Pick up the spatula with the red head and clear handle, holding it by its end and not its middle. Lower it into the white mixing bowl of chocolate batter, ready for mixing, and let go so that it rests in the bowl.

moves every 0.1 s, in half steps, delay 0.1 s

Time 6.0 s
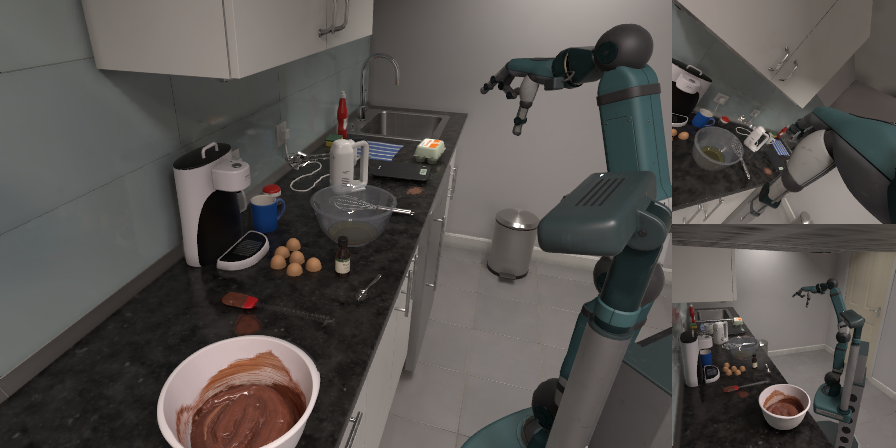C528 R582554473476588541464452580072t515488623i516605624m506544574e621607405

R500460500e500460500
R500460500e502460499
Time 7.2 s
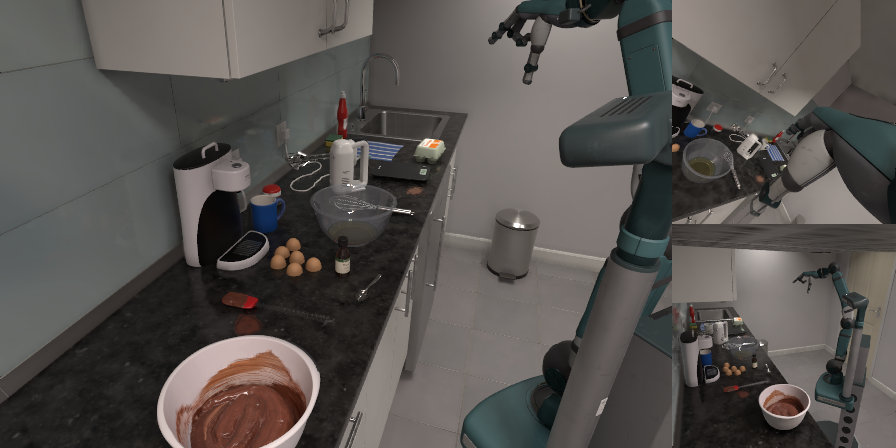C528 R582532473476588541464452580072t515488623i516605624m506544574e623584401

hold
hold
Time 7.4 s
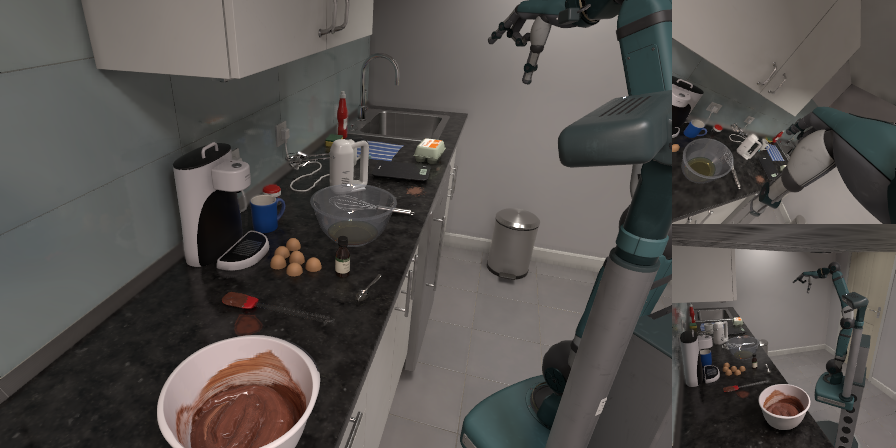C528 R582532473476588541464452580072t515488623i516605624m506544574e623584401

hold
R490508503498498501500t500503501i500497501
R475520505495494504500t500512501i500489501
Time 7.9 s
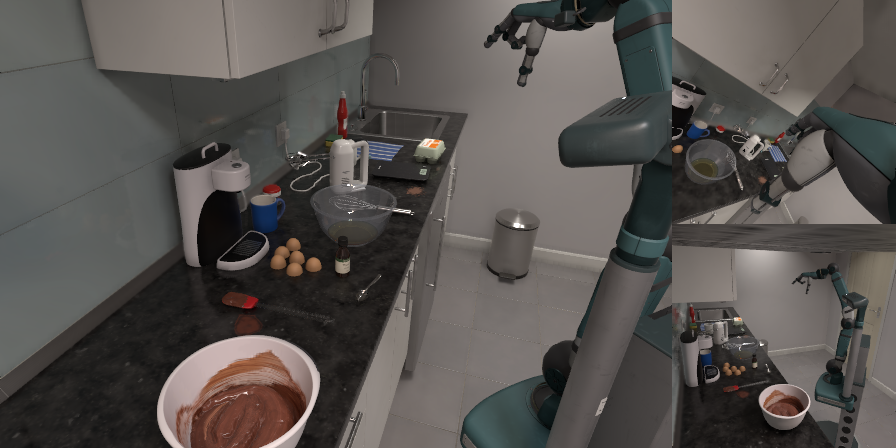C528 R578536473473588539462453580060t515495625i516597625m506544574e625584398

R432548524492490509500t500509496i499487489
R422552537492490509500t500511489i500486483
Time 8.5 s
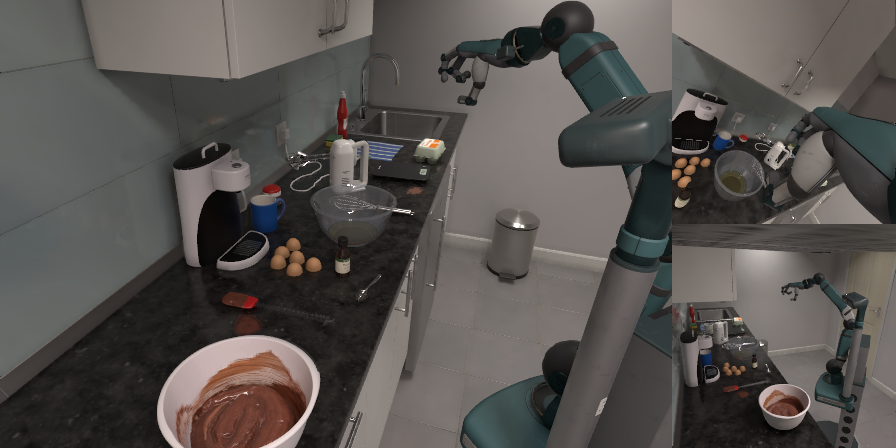C528 R556552481462588528458457580032t516514609i516578608m506544574e628585398

R418570494488490510500t499500500i500499500m500499500
R420572488485492510500t500500499m500499500
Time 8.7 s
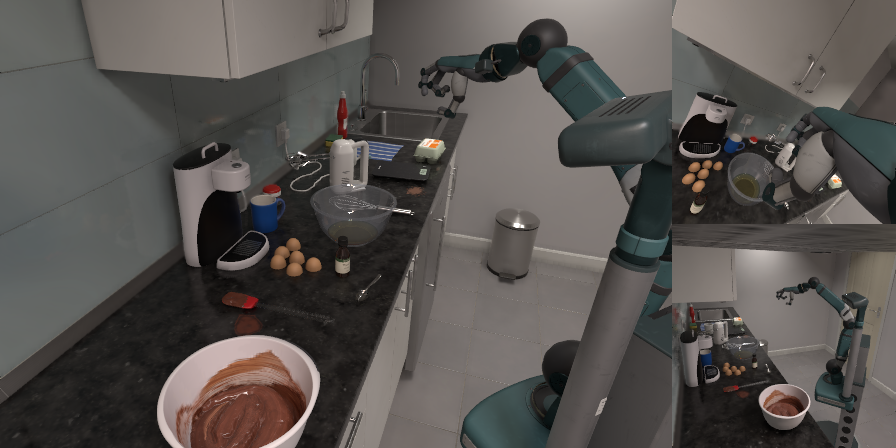C528 R545561481457588521457460581028t516517608i516576607m506544574e629585399

R422574483485492510500m500500501
R425576478485492510500i500501500
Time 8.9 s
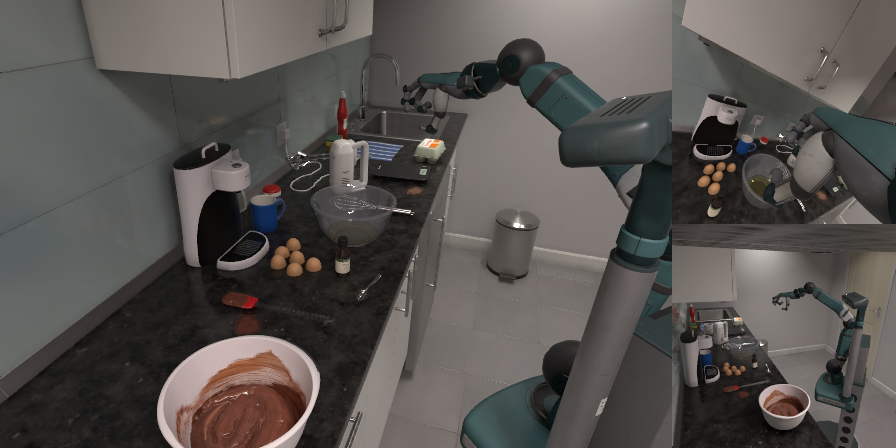C528 R536569480454588514456463582028t516516607i516576608m506543574e630585400

R430578472485494510500
R434582469484494508500
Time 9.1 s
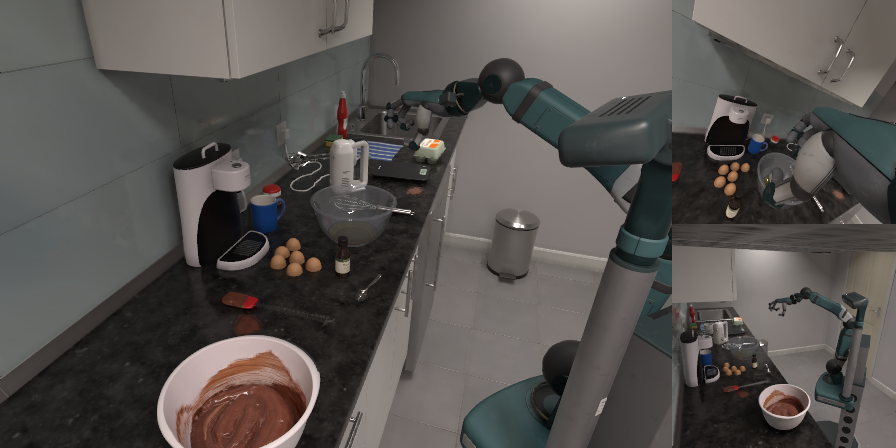C528 R528578477451587508455466582029t516516607i516577608m506543575e630585401

R439584467484494508500m500500499
R445586465482496507500
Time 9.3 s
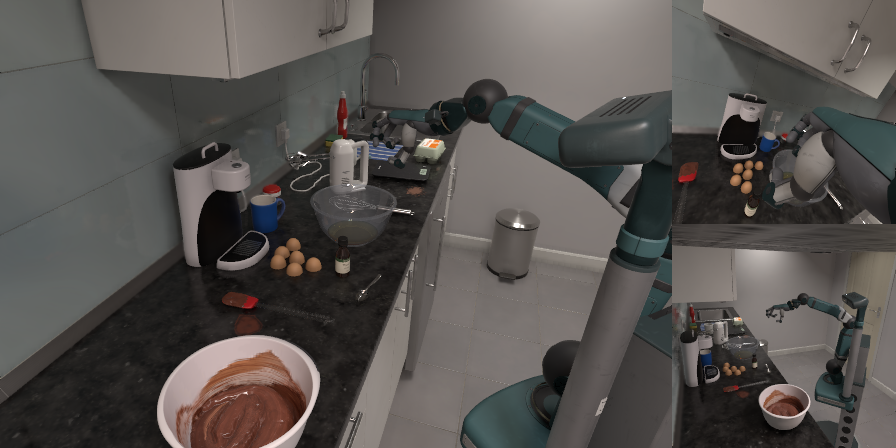C528 R521587474448585502454470583029t516516607i516577608m506544575e631585402

R454588463482496507500
R460588463484498505500
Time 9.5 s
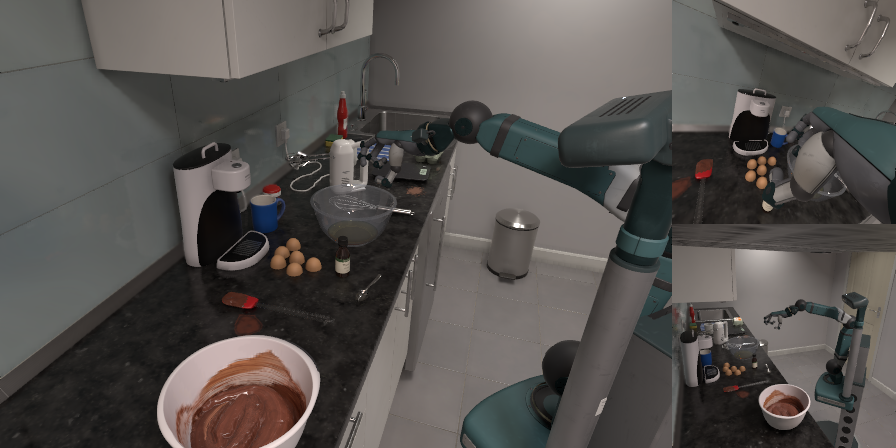C528 R516596470446584496453474585029t516517607i516577608m506544574e631585402

R466590461484498505500
R471592462484498505500
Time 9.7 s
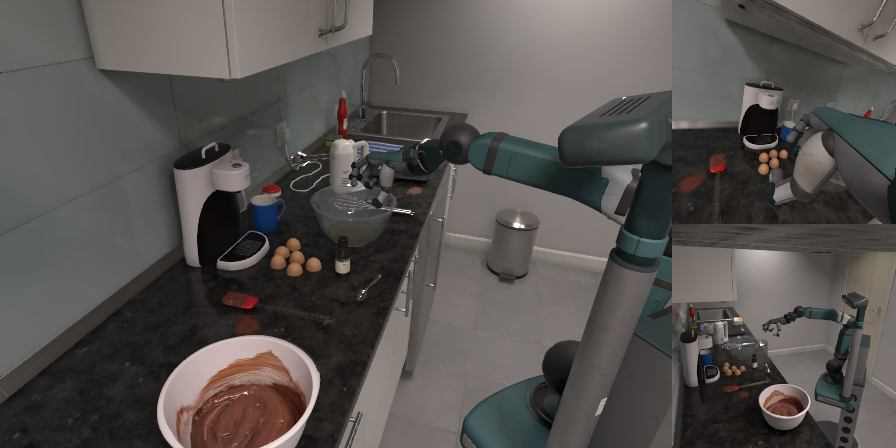C528 R512606466444583490453479586029t516517607i516577608m506544574e632585403

R475594463484500505500
R473592467485500504500
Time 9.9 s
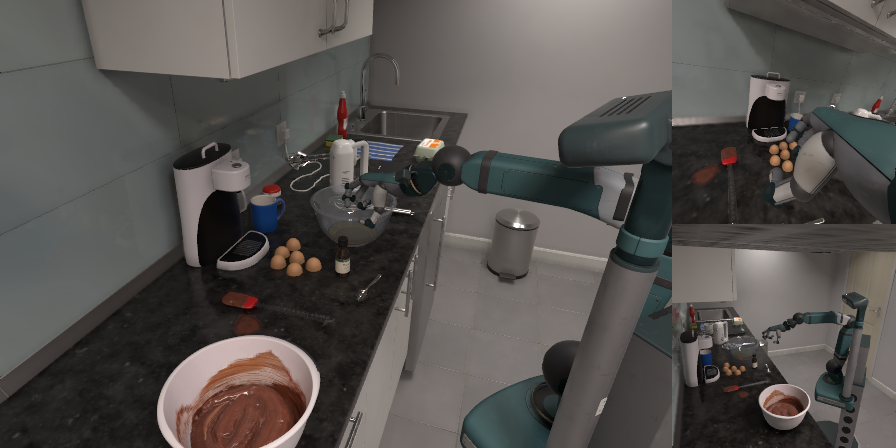C528 R509617462443581485454483587029t516517607i516577608m506544574e632585404

R465590477487500503500
R456590484487500503500
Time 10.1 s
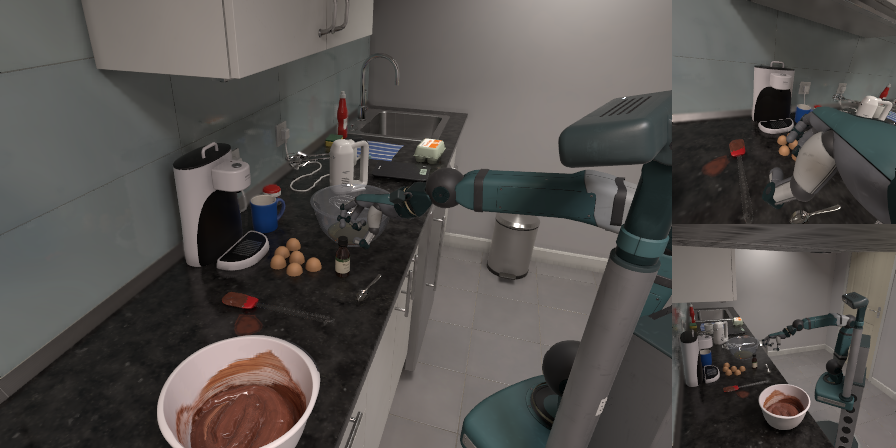C528 R505627458441579481454487588029t516517607i516577608m506543574e629584406

R453590489487502503500
R454590491488502502500
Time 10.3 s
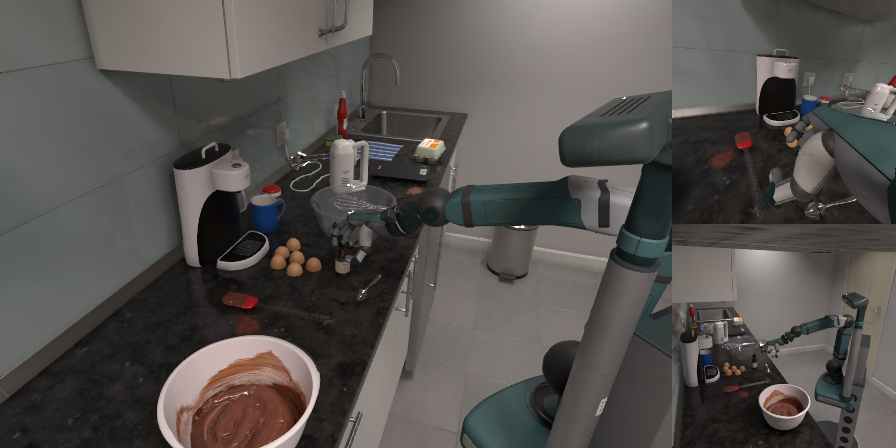C528 R502634457441578479454489588029t516517607i516577608m506543574e627584407

R457588491491502502500
R460588492491502502500
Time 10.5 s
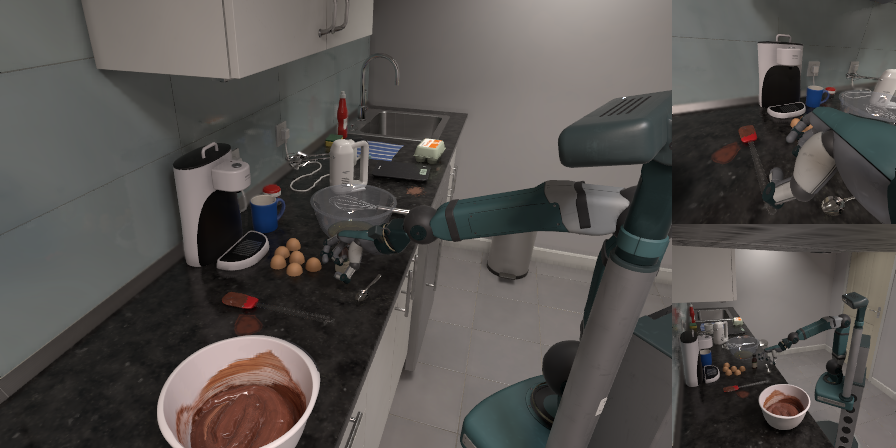C528 R496644456440576475455493589029t516517607i516577608m506543574e621583410

R464584493491502502500
R469576494491502502500
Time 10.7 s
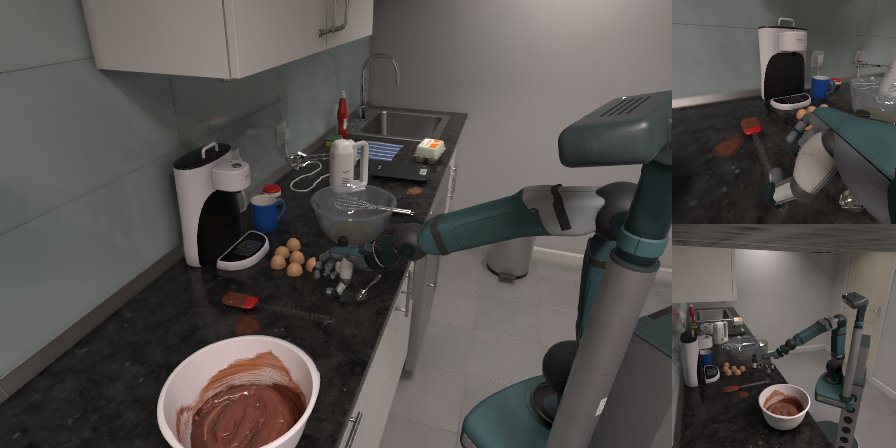C528 R491656455440575472455497589029t516517607i516577608m506543574e610583415

R478556495
R486536499497500500500
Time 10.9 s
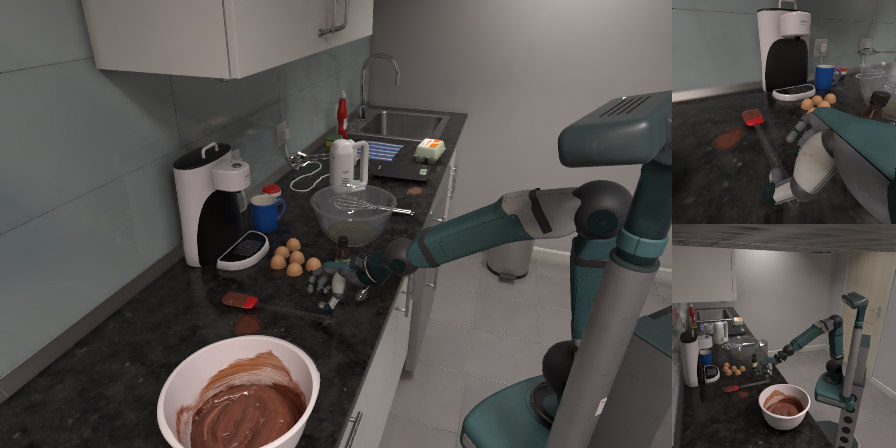C528 R488664454439574471456499590029t516517607i516577608m506543574e605584417

R494516499
R497504500498500501500
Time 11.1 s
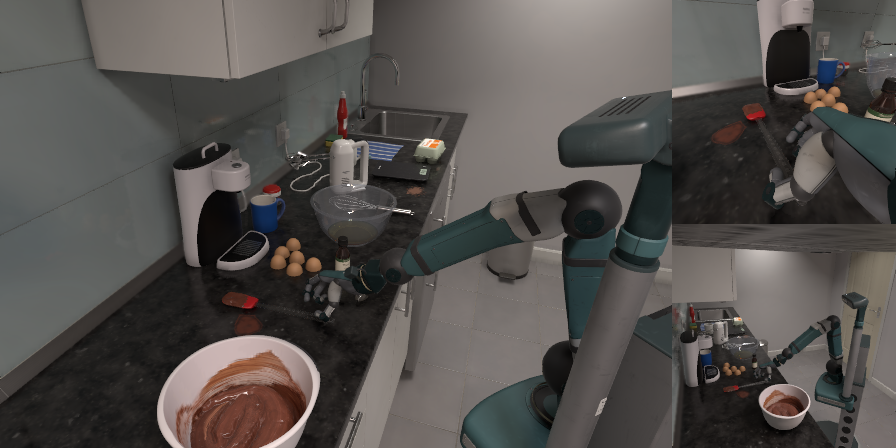C528 R486667454439574470456500590029t516517607i516577608m506543574e603584417

hold
hold
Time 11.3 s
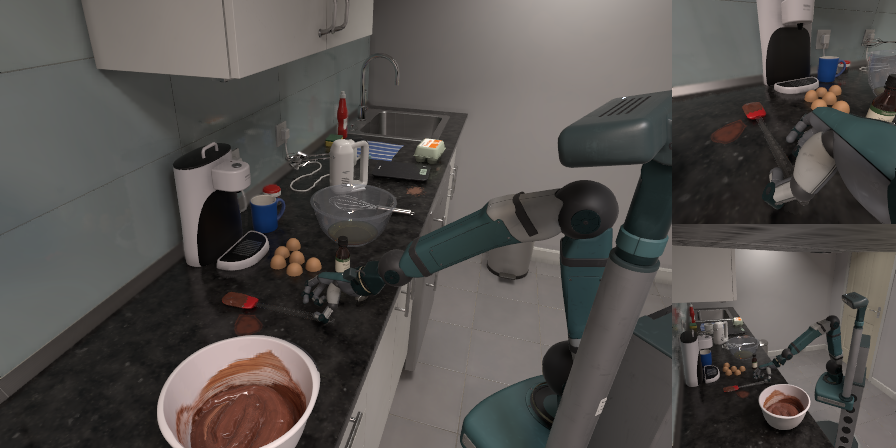C528 R486667454439573470456500590029t516517607i516577608m506543574e603584417

R501500502500500500500
R504502499502498499500
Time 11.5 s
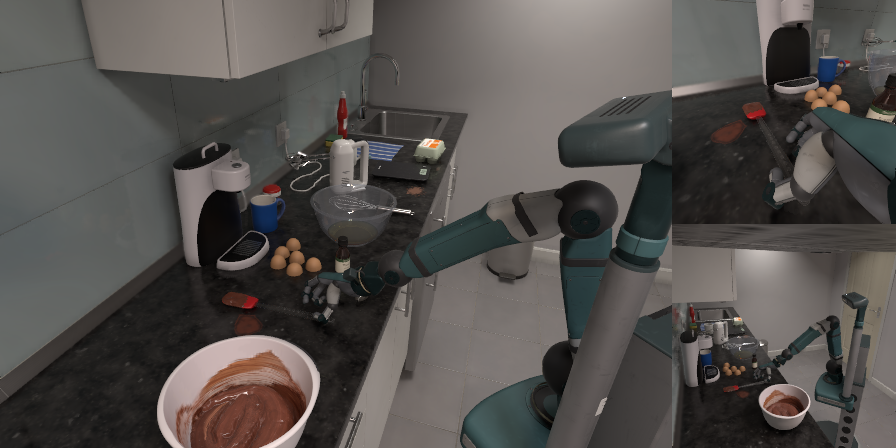C528 R486667454439573470456500590029t516517607i516577608m506543574e603584417

R507504497502498496500
R509504498502498496500
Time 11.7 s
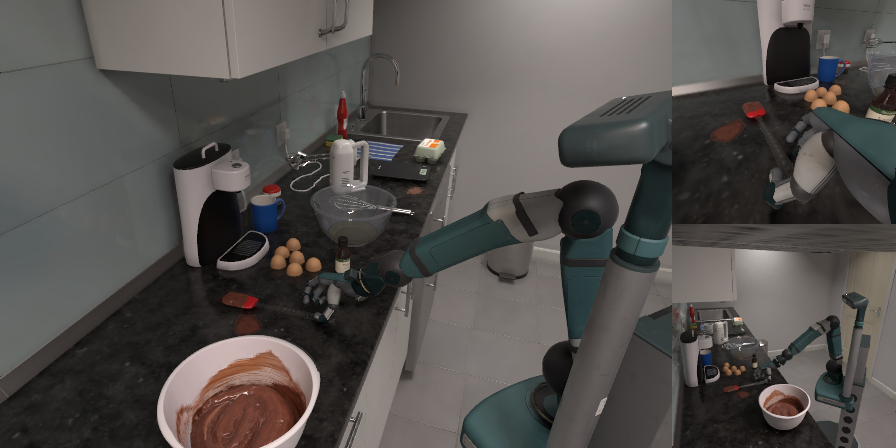C528 R487668454440574470455500589029t516517607i516577608m506543574e603584417

R509504498503496495500
R506508498
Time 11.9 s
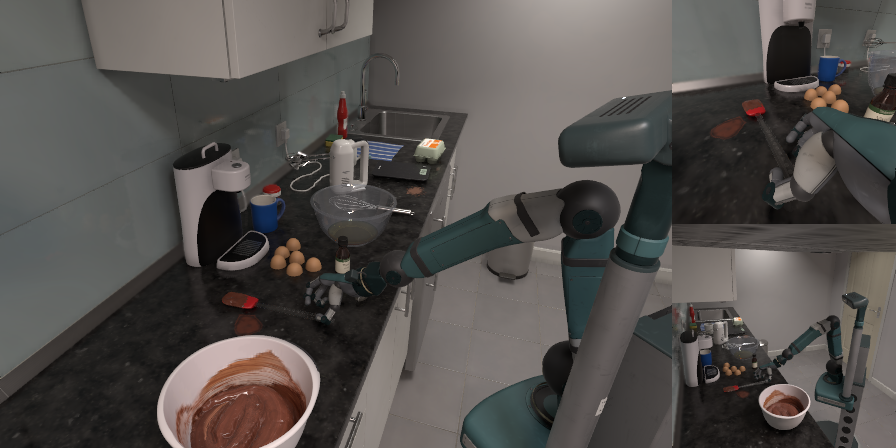C528 R488668454442576470454500589029t516517607i516577608m506543574e604584417

R503510497
R500510500
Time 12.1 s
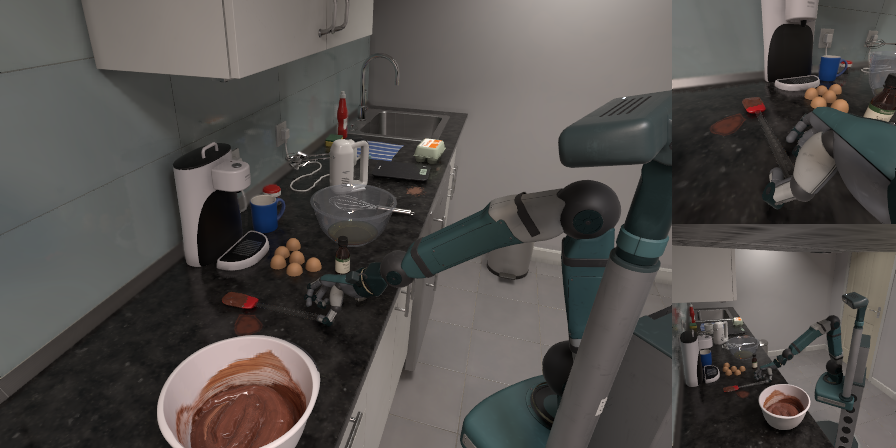C528 R488670453442576470454500589029t516517607i516577608m506543574e603584417

R500510500
R501512502
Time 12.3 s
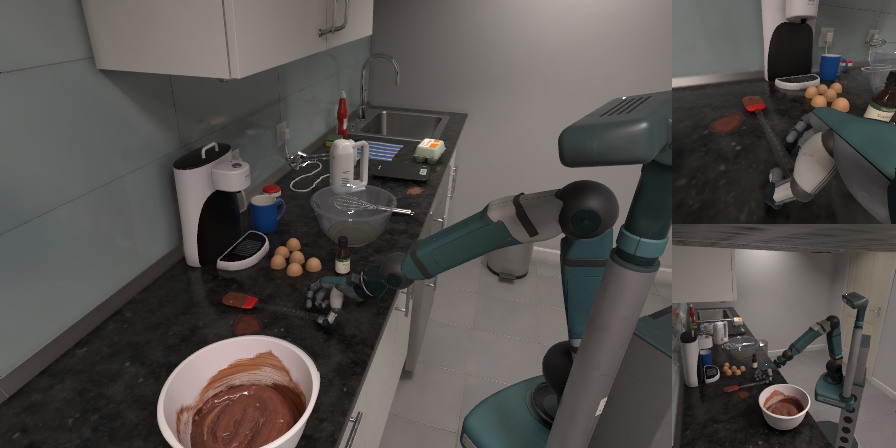C528 R488671454442576470454500589029t516517607i516577608m506543574e603584417

R501512502
R500510500
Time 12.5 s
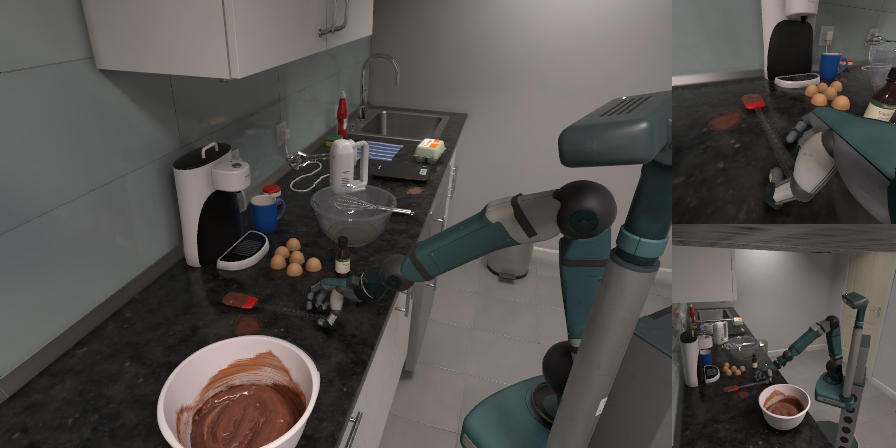C528 R488672454442576470454500589029t516517607i516577608m506543574e602585418

hold
hold
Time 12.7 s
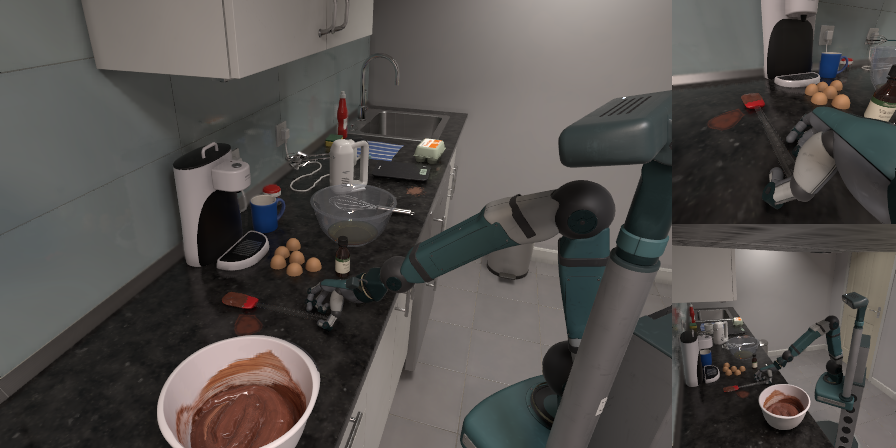C528 R488672454442576470454500589029t516517607i516577607m506543574e602585418

R500504500499500498500t500502500i500497500
Rt500505500i500495500
hold
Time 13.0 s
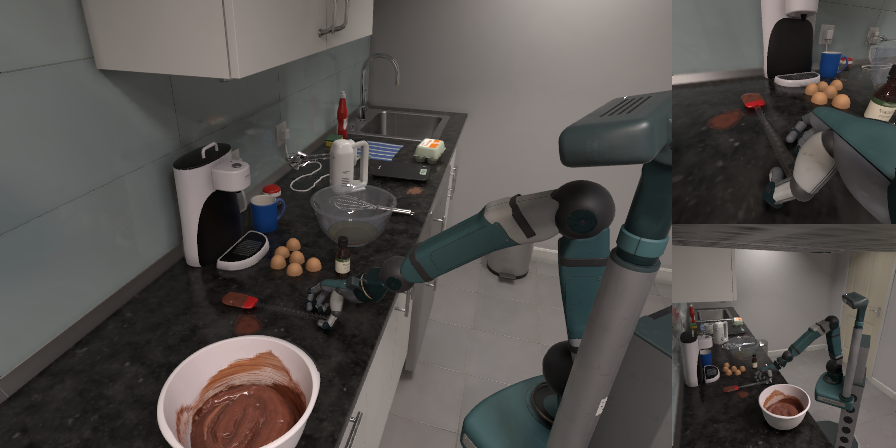C528 R488672454443576470454500589026t517518607i516575607m506543574e602585418

Rt500504500i500495501
Rt500503500i501495501
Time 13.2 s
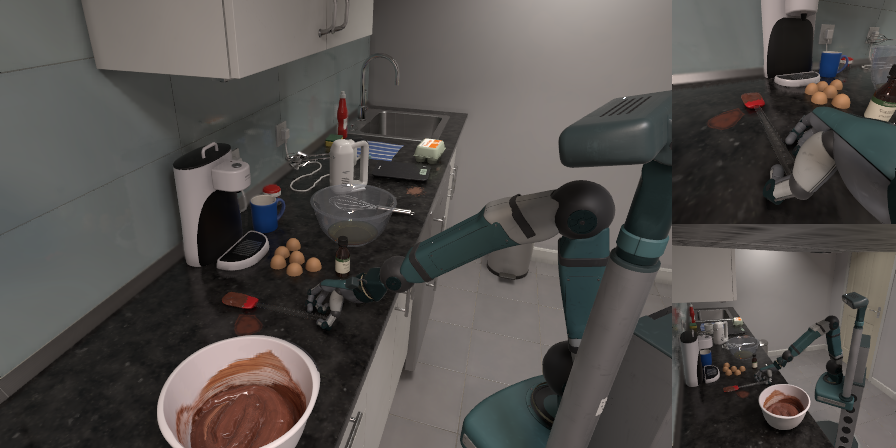C528 R488672454443576470454500589023t517520607i517573607m506543574e602585418

hold
Rt499498500i500499500
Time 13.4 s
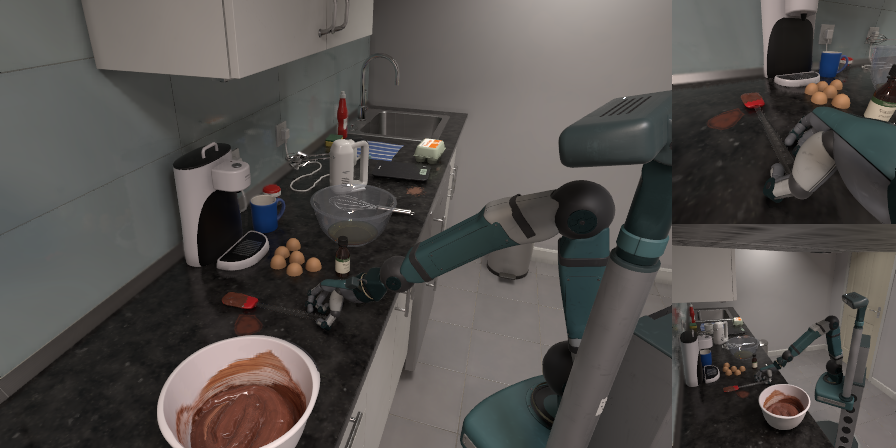C528 R489672454443576470454500589020t517522607i517570608m506543574e602585418

R500502500t499500499i500498499m500500499
R501502507502500496500t500505499i501494498m500500497
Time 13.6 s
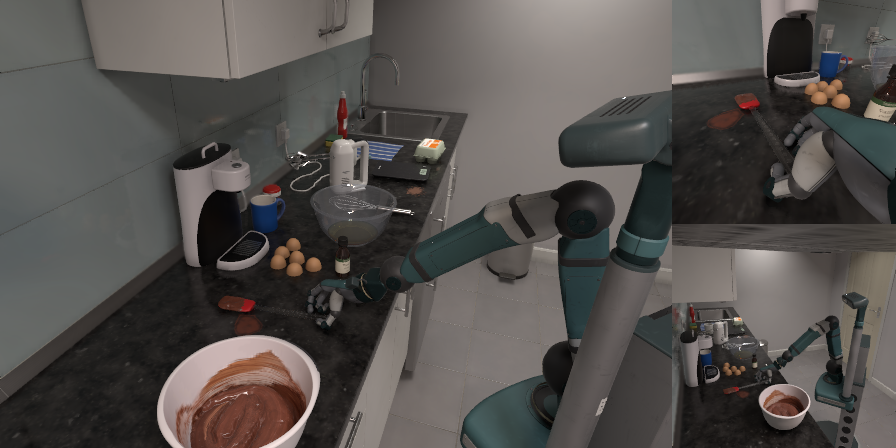C528 R488672454443576470454500589020t517522606i517569607m506544574e602585418

R502502519504498492500t500507498i501492497
R503500529504498489500t499505499i500495499m500500497
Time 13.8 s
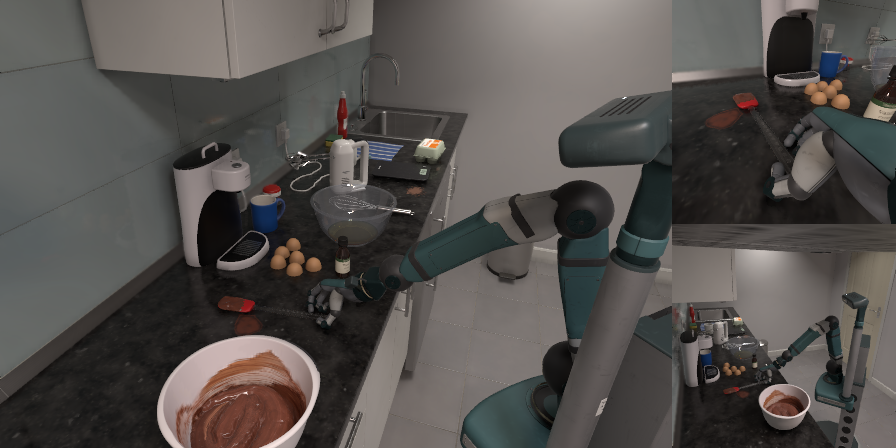C528 R489673455445578471454500589015t518525606i518565606m506544572e601585418

R502500537506498488500t499502500i500499500m500500497
R499500540507496487500i500500502m500500497
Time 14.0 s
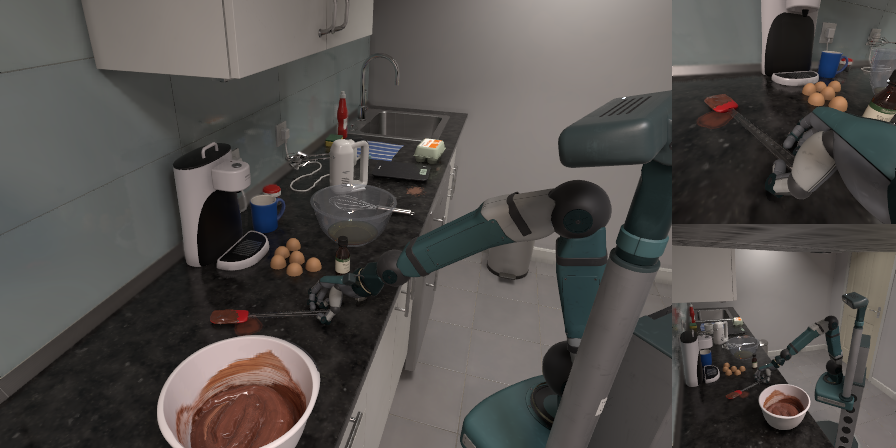C528 R489673459449581472453501588011t517527605i518563606m506544570e600585419

R496500539507496487500t500501501i500499501m500500497
R492500540508494488500t500502500i500497500m500500497
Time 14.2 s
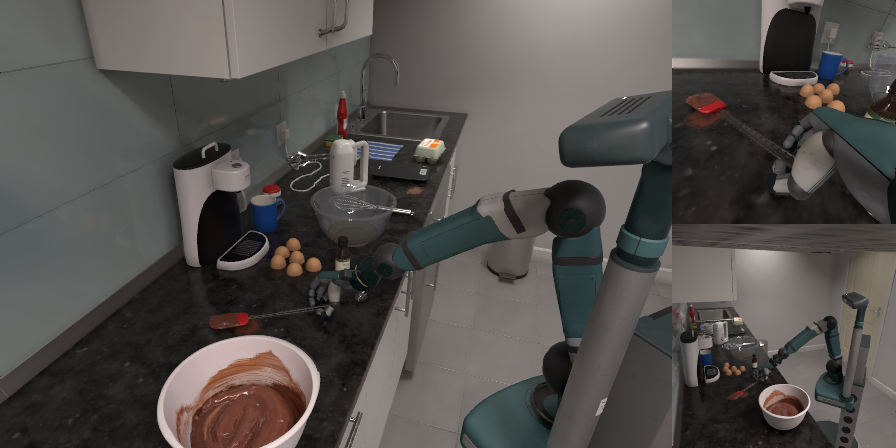C528 R489673463454585474452501588011t517527606i518563607m506544568e599586421

R488500539507494489500m500500497
R486500537503500495500t500503500i501497500m500501498
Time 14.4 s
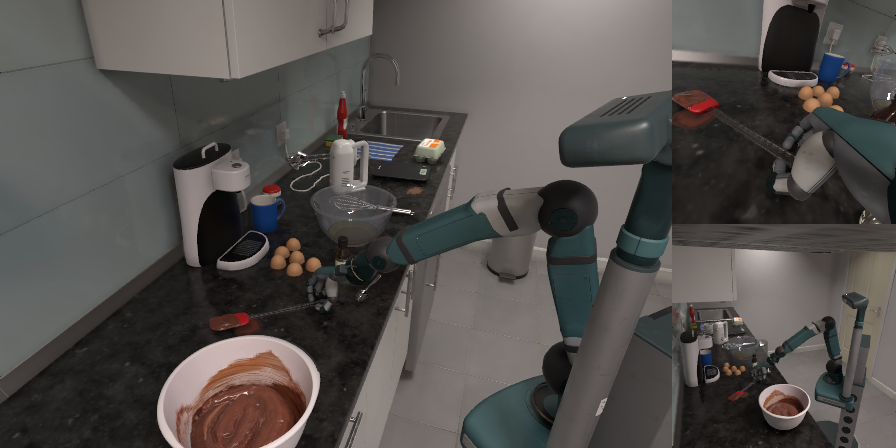C528 R488673468458587475450501586009t518528606i518561607m506544566e596586422

R485500535500506503500i500498500
R489500524498508504500i500498500
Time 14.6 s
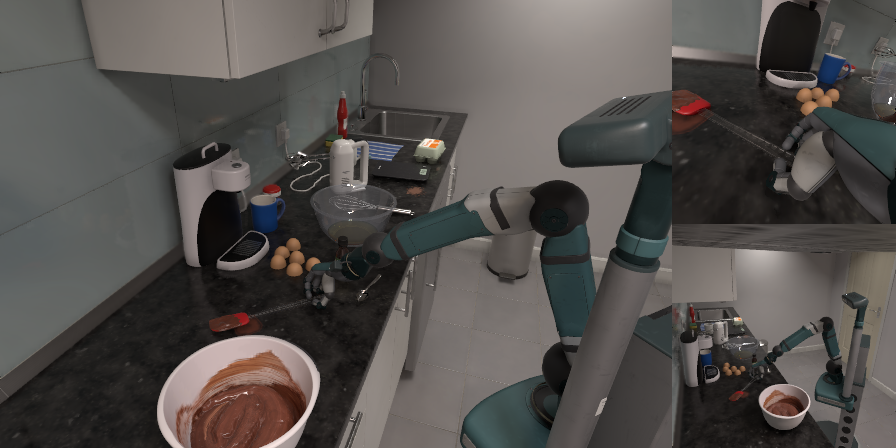C528 R486673471457587476452501587008t518530606i518561607m506544565e594587424

R493502516498506504500
R496502508498504504500t500502499i500497499
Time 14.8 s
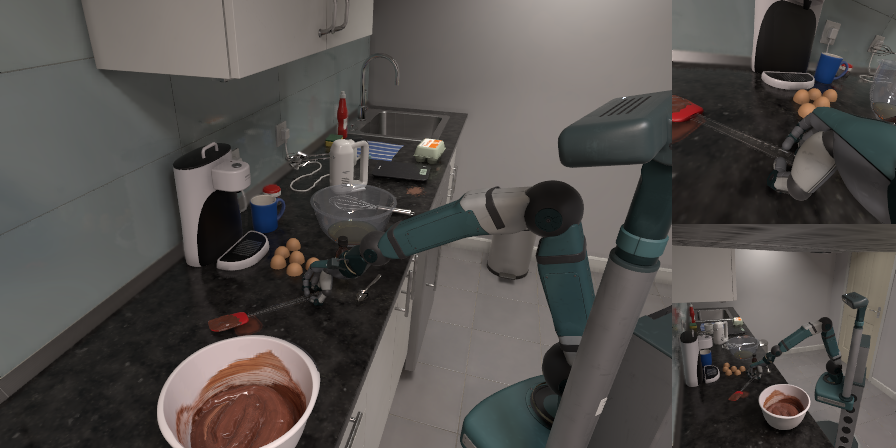C528 R485673473456586476453501588007t518530606i518561607m506544565e593588425

Rm500500499
Rt500503499i501496498
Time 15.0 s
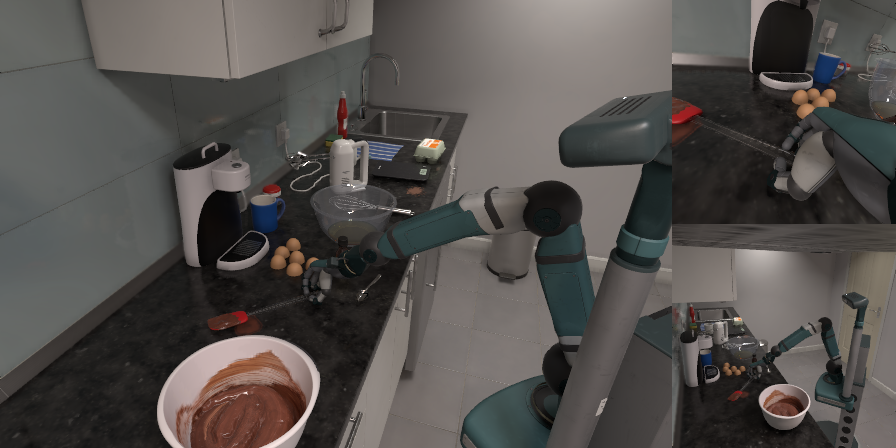C528 R485673473455586476454501589007t518531606i518561607m506545565e593588425

Ri501495498
R501500502t500505498i501493497m500500499
R500490500t501507497i502491496
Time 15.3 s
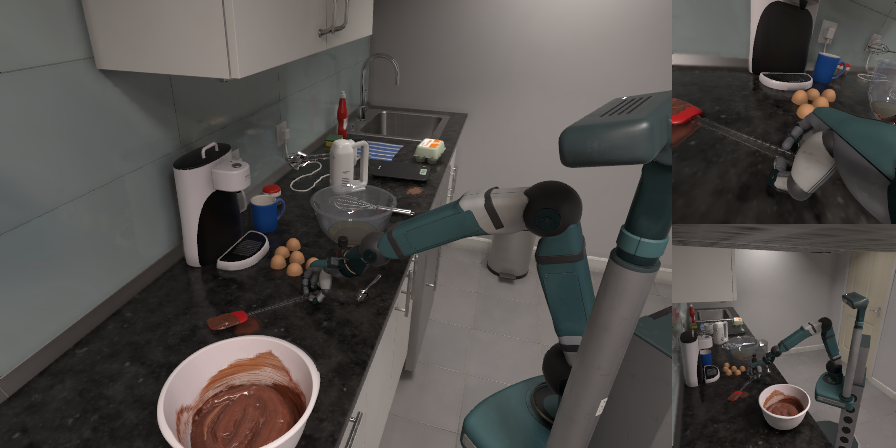C528 R485673473455586476454501589007t518531606i518561608m506544564e593588425

R500478500i502491495
R501466502505496496500t500505497i501491496m500501499
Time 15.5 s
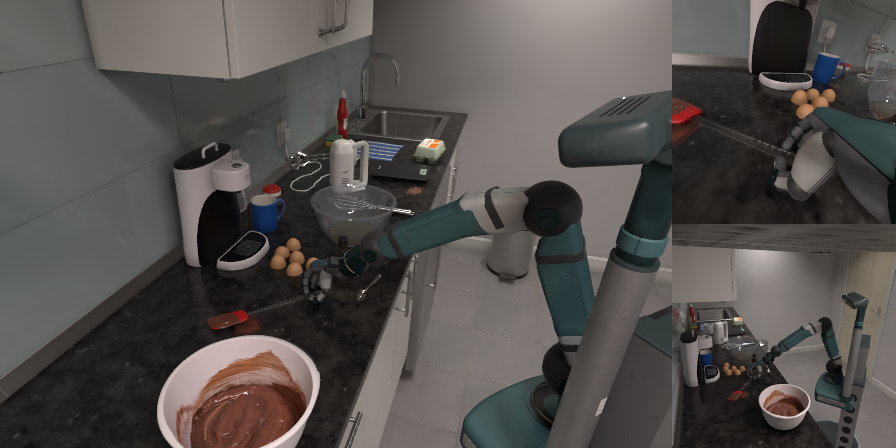C528 R485672473455586476454501589006t518531606i518561608m506545563e593588425

R502458506508490494500t500503498i501494497
R501458507510488490500
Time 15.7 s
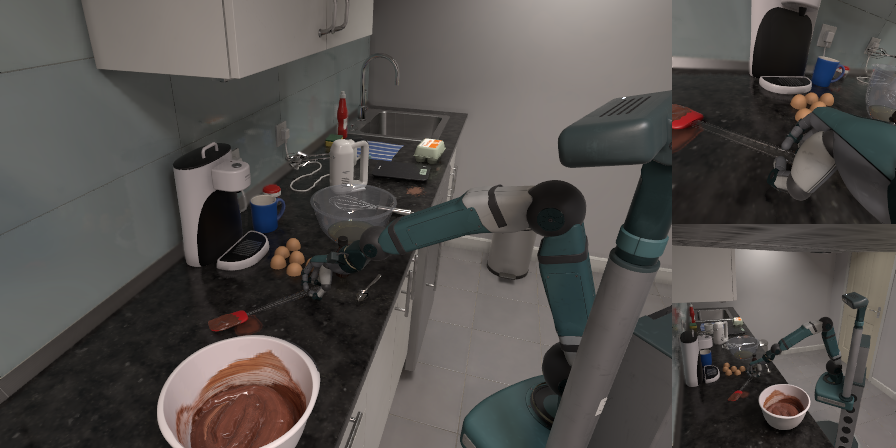C528 R485667474457587477452500588007t518532606i518561608m506545563e595587424

R499460508513484487500
R500462510513482487500t500503499i501493497
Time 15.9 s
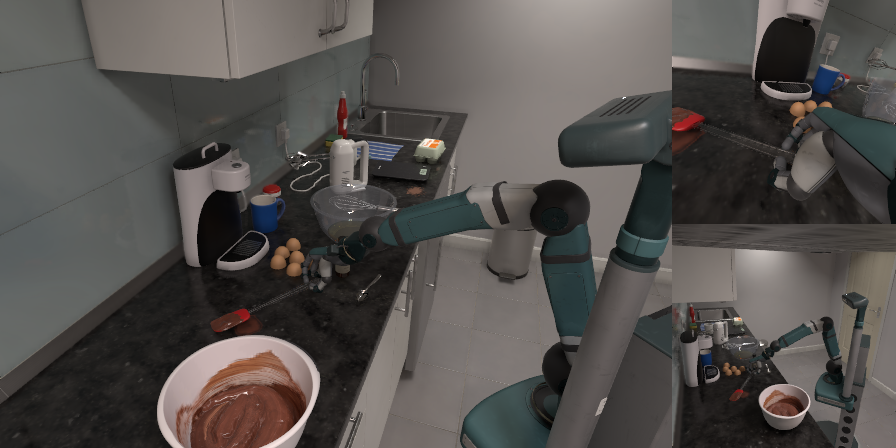C528 R485663475462590478448498585007t518532606i519561608m506545563e596587424

R500462510513484487500
R500462510513482487500
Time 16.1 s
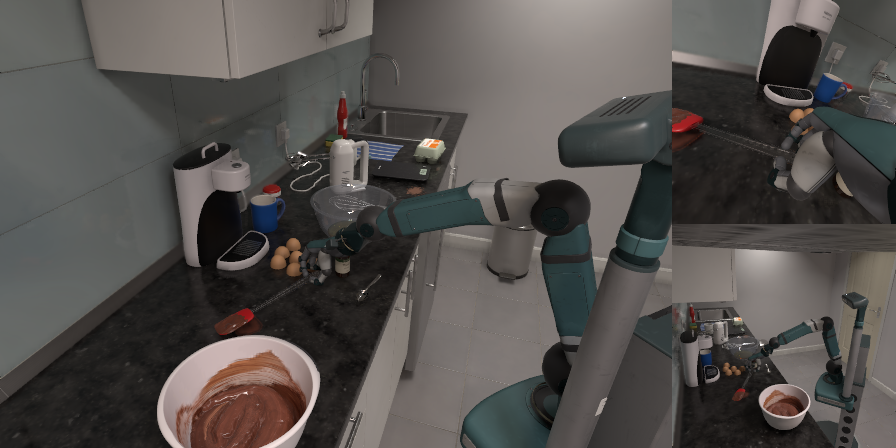C528 R486659476468593481442497581007t518531606i518561608m506545563e596587424

R500462510513482487500
R499462508513482487500
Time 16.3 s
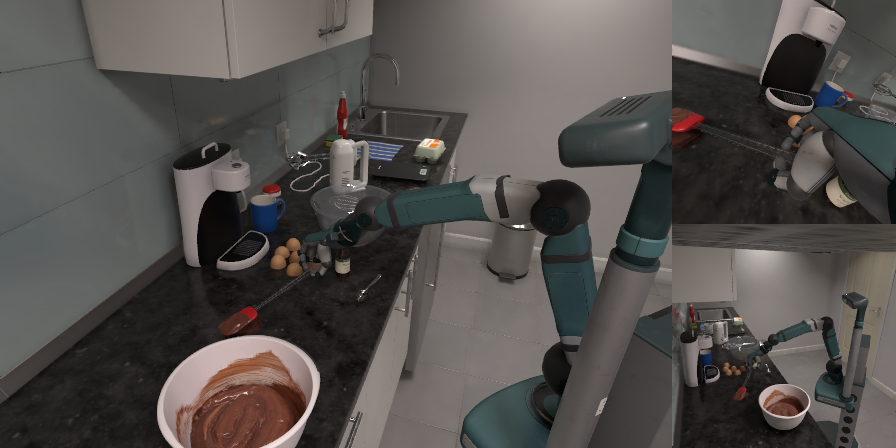C528 R486655477474595484436496577007t518531607i518561609m506545563e595587424

R499464508510482487500
R500464510510482487500
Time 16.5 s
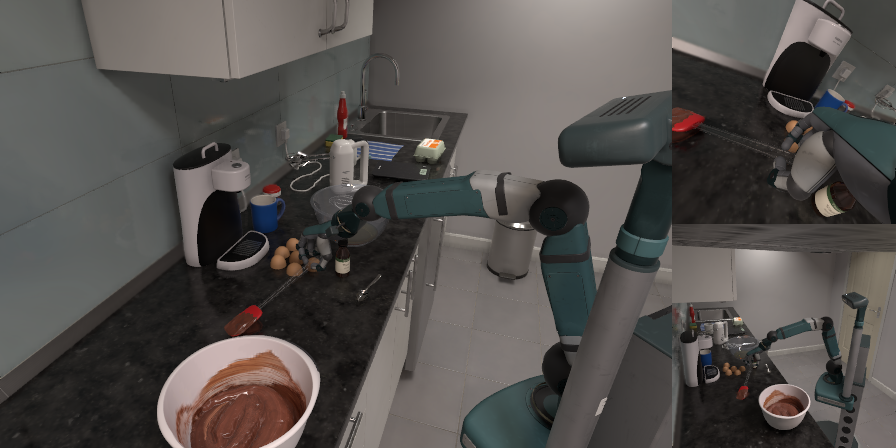C528 R486651479480597486431496572007t518531607i518561609m506545563e595587424

R500464510511482488500
R500462510511482488500
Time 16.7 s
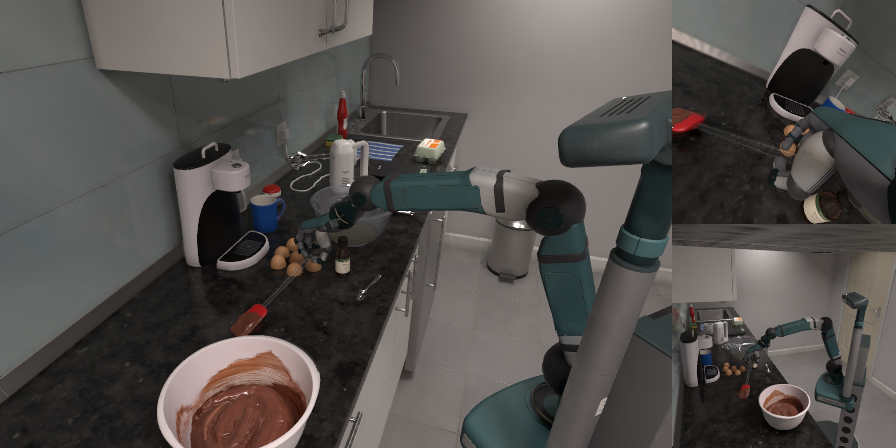C528 R486647480486598489426497567007t518531607i518561609m506545563e594587425

R500464510511482488500
R502464509511482488500
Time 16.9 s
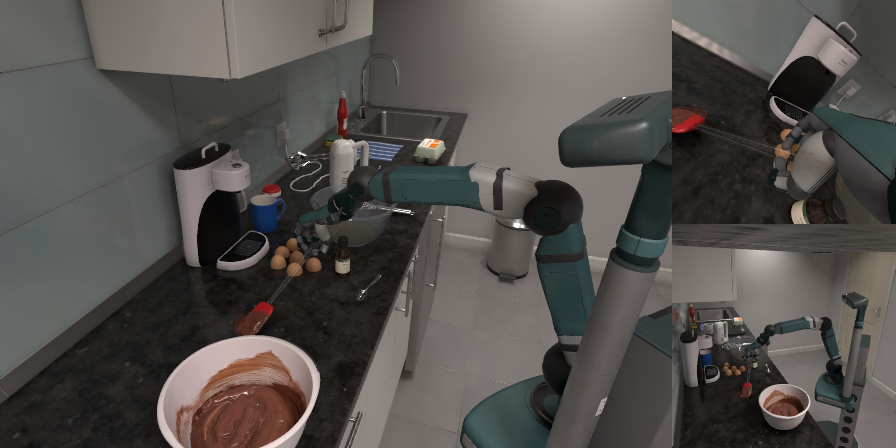C528 R486643481491599493422497562007t518531607i518561609m506545563e593588426

R503464507512480490500
R505464503512482493500
